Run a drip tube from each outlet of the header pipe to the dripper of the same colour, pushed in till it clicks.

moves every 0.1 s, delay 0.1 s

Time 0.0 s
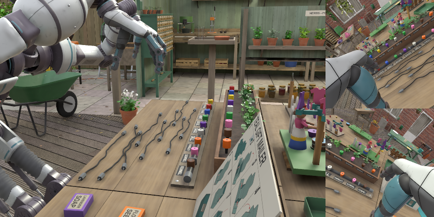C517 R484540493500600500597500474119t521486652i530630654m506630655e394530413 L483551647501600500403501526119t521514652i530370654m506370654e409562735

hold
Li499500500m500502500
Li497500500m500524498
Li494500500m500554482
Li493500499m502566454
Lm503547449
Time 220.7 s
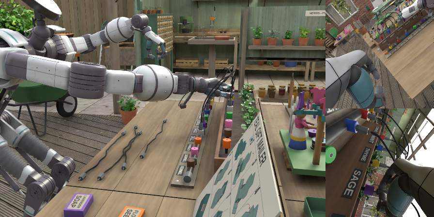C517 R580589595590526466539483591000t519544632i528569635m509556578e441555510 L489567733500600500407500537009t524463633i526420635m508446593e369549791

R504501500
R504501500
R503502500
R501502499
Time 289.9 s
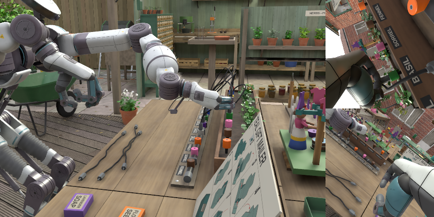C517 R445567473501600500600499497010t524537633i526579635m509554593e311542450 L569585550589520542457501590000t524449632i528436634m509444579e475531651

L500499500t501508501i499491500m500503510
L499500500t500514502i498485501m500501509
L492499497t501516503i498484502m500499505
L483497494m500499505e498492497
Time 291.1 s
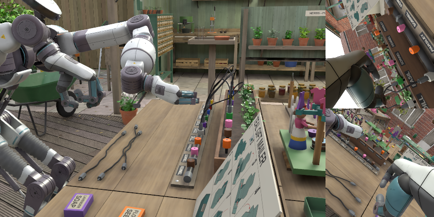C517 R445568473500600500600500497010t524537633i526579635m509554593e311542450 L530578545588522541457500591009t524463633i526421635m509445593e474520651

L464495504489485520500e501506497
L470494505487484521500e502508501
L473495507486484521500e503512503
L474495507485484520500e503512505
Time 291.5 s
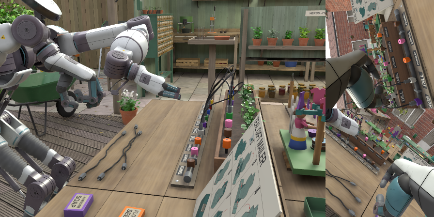C517 R445568472500600500600500497010t524537633i526579635m509554593e311543450 L513576547570550551441501581009t524463633i526421635m509445593e474521651

L476496507484484518500
L478497508483484517500
L478500510482484517500
L479499510481484516500
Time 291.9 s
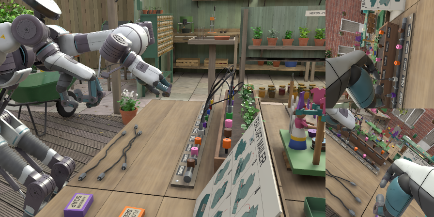C517 R445568473500600500600500497010t524537633i526579635m509554593e311542450 L500576550538580545423501563009t524463633i526421635m509445593e476530657

L479500511480485515500e505520522
L477501511480485513500e503504524
L476502512479485512500e503508529
L475502512478485511500e502518528
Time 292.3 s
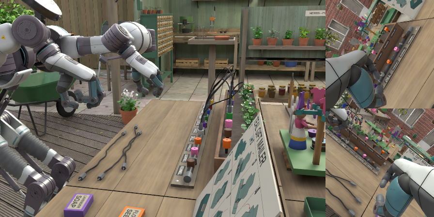C517 R446568473500600500600500497010t524537633i526579635m509554593e311543450 L489577553513596524410501544009t524463633i526421635m509445593e477536667

L473507513478485510500
L473509513479485509500
L474513512481487507500
L477515510484490505500
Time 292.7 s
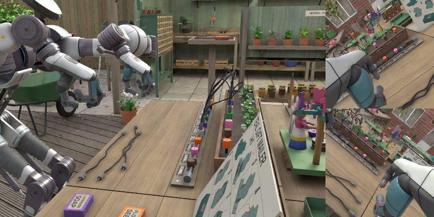C517 R445568473500600500600500497010t524537633i526579635m509554593e311543450 L477580557499600492403500524009t524463633i526421635m509445593e477550679

L483514507489493503500
L489510504494496502500
L495505501
L499502500
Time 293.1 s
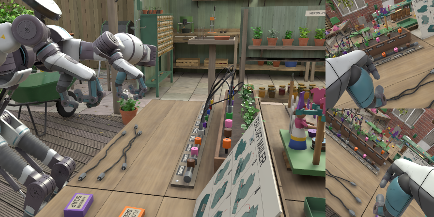C517 R445568473500600500600500497010t524537633i526579635m509554593e311543450 L470585559497597477401500515009t524463633i526421635m509445593e476557683

L500501500500500500500
L500500500e500496500
hold
hold
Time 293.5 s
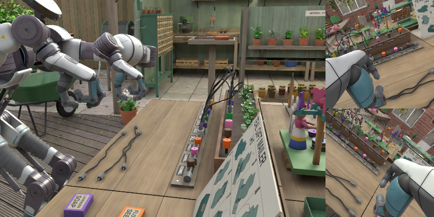C517 R445568473500600500600500497010t524537633i526579635m509554593e311542450 L470585559497597477401500514009t524463633i526421635m509445593e476556684

B500499500
B500497500
B500494500
B500490500
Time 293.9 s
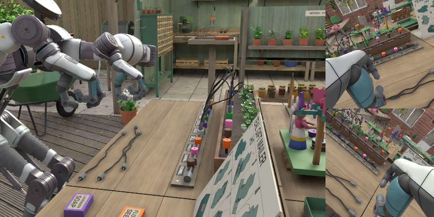C517 R445568472500600500600500497010t524537633i526579635m509554593e311542450 L470585558497597477401500514009t524463633i526421635m509445593e476556683

B500485499
B500481499
B499477499
B499473500
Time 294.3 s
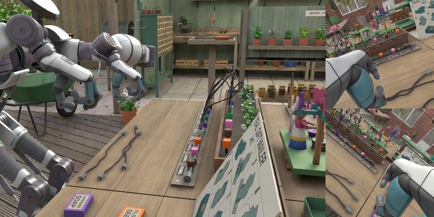C517 R444568465500600500600500497010t524537633i526579635m509554593e308542442 L468585551497597477401500515009t524463633i526421635m509445593e475556675

B499470499
B500468499
B500466499
B500464499
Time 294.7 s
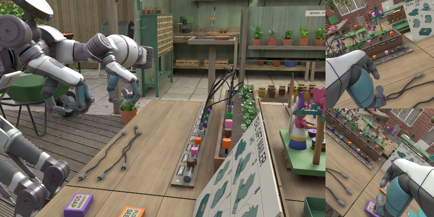C517 R441568454500600500600500497010t524537633i526579635m509554593e306542432 L466585540497597477401500515009t524463633i526421635m509445593e472556665

B499463499
B499462499
B499461499
B499461499
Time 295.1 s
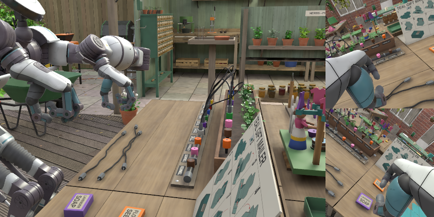C517 R437568438500600500600500497010t524537633i526579635m509554593e302542417 L462585524497597477401500515009t524463633i526421635m509445593e469556649

B499462499
B500464499
B500466499
B499468499
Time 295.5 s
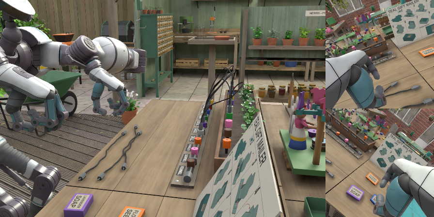C517 R433568422500600500600500496010t524537633i526579635m509554593e298542401 L458585507497597477401500516009t524463633i526421635m509445593e466556632

B499470499
B500473499
B500477499
B500481499
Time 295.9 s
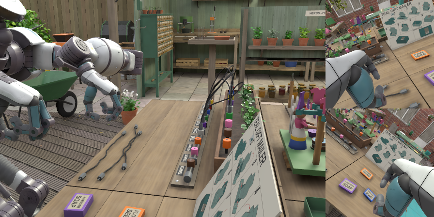C517 R429568409500600500600500496010t524537633i526579635m509554593e294542388 L455585494497597477401500516009t524463633i526421635m509445593e463556619

B500485500
B500489500
B499493500
hold
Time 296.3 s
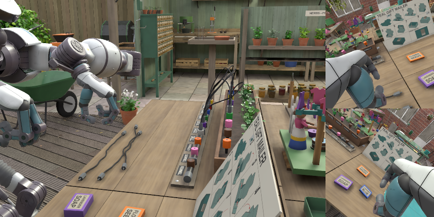C517 R427568401500600500600500496010t524537633i526579635m509554593e292542381 L453585487496597477401500516009t524463633i526421635m509445593e461556612

hold
hold
hold
hold
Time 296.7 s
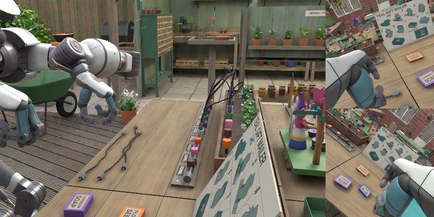C517 R427568402500600500600500496010t524537633i526579635m509554593e292542381 L453585487496597477401500516009t524463633i526421635m509445593e461556612

hold
hold
hold
L501508501
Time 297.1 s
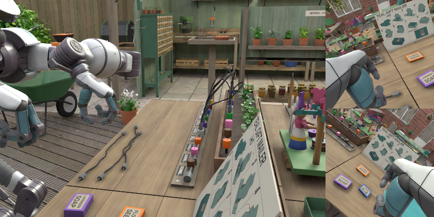C517 R427568401500600500600500496010t524537633i526579635m509554593e292542381 L453585487496597477401500516009t524463633i526421635m509445593e461556612

L502518501
L503534502500499500500
L504546502e496524508
L504549503500499500500e495524509
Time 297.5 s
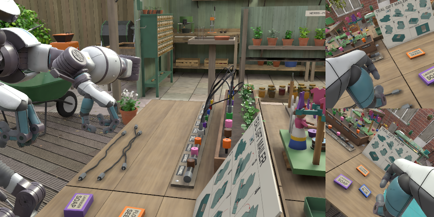C517 R427568401500600500600500496010t524537633i526579635m509554593e292543381 L454598488496597478401500515009t524463633i526421635m509445593e460564614

L504542503e495522508
L503530502e496517506
L502518501e497510504
L500508500e499503502
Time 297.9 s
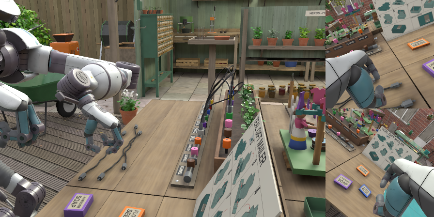C517 R427568401500600500600500496010t524537633i526579635m509554593e292542381 L456612489497597478401500515009t524463633i526421635m509445593e458571617

Le500501500
L500500500
hold
hold
hold
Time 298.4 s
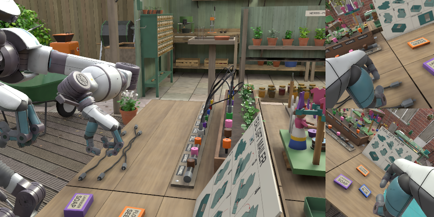C517 R427568401500600500600500496010t524537633i526579635m509554593e292543381 L456612489497597477401500515009t524463633i526421635m509445593e458571617

L499505494
L499510488500502500500
L498518481500505500500
L499522479501507500500
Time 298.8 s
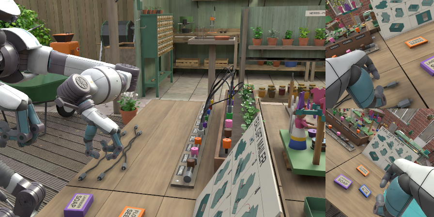C517 R427568401500600500600500496010t524537633i526579635m509554593e292543381 L455616484496597478402500518009t524463633i526421635m509445593e458574613

L498524481501506500500e499507488
L499521487500503499500
L500516494
L499510498499501500500
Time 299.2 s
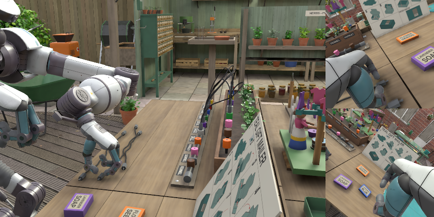C517 R427568401500600500600500496010t524537633i526579635m509554593e292542381 L455625478495598479403500523009t524463633i526421635m509445593e458576609

L500505500
L500502501
hold
Li500502500
Lt500497500i501505500
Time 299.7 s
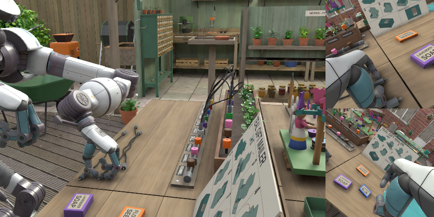C517 R427568401500600500600500496010t524537633i526579635m509554593e292542381 L455627478495598479403500524009t524463633i526421635m509445593e457578609

Lt500496500i501505500
Lt500496500i501505500
Lt500497500i500505500
Lt500497500i500505500
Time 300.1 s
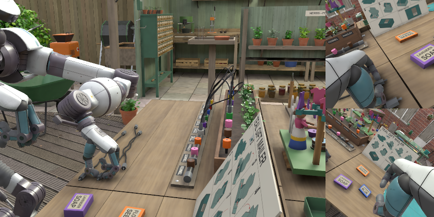C517 R427568401500600500600500496010t524537633i526579635m509554593e292542381 L455626478495598479403500524003t524460633i527426636m509445593e457578609

Lt500498498i500503498
Lm500500498
L500500500t501496498i501504498
L500498500m500500498
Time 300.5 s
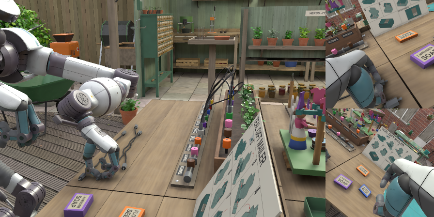C517 R427568401500600500600500496010t524537633i526579635m509554593e292542381 L455626478495598479403500524001t524458633i527429635m509445592e457578609

L500494500m500500498
L500489500t501496499i501504499
L500485500t501495498i501505498m500500498
L500484500t501494498i501506497e503489498
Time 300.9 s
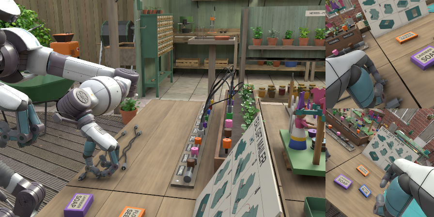C517 R427568401500600500600500496010t524537633i526579635m509554593e292542381 L455624478495598479403500524000t524458633i527430635m509445590e457577609

L500485500
L500488500t500493497i501507496m500500499
L500493500
Lt500492497i501508496
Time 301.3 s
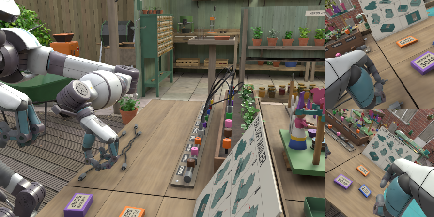C517 R427568401500600500600500496010t524537633i526579635m509554593e292542381 L455617478495598479403500524000t525457633i527430635m509445588e458573609

L500499500
Lt501491496i502509495m500500499
Lt501490496i502510495m500500497
Li502511494m500500496
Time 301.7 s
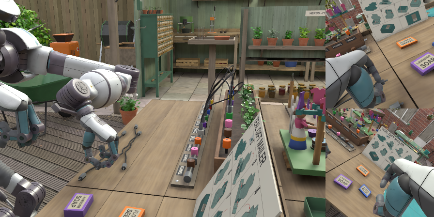C517 R427568401500600500600500496010t524537633i526579635m509554593e292542381 L455617478495598479403500524000t524457633i527430636m509445587e458573609

Lt501489495m500500496
Li502512494m500500497
hold
Lt501488494i502513493m500500498
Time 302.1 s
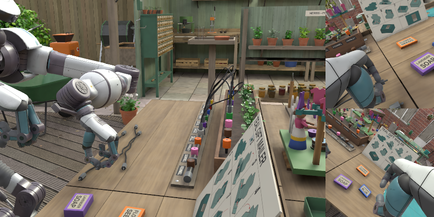C517 R427568401500600500600500496010t524537633i526579635m509554593e292542381 L455617478495598479403500524000t524457633i527430636m509445582e458573609

hold
Lt501486494i503514492m500499498
hold
L500496501501500500500
L500490501502501499500
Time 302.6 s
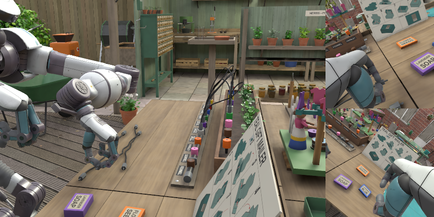C517 R427568401500600500600500496010t524537633i526579635m509554593e292543381 L455617478495598479403500524000t524457633i528430636m509444580e458573609

L503479501506503498500
L507467500511506497500e508463487
L513463500516509495500t502485492i503516490m500500499
L520466500519511493500
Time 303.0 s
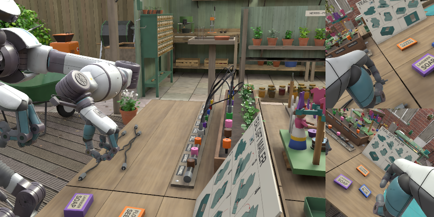C517 R427568401500600500600500496010t524537633i526579635m509554593e292542381 L457606479497599490405500530000t524456633i528430636m509444580e461560604

L526473499519512492500t501487493i503515491m500500499
L530479499519512491500e501460480
L530486499519512489500t502484492i504517489e500464482
L531490499519512488500t502481490i504519487e499470483
